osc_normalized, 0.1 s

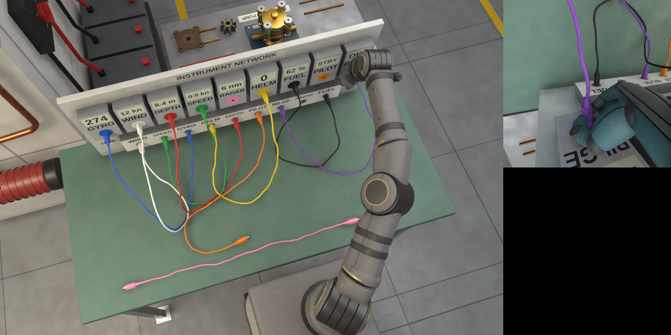R 645 -273 183, 68 -50 -54, -13 64 -76, 0, tips 21 34 88, 15 52 92, 6 38 53. Base. Camera 67 196 1181, 35 -10 -93, -29 -96 -1

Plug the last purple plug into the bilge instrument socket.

[0.006, -0.001, 0.000, 0.000, 0.000, 0.000, 1.00, 0.000, 0.000, 0.000, 0.000, 0.000, 0.000, 0.000, 0.000, 0.000, 0.000, 0.000, 0.000]
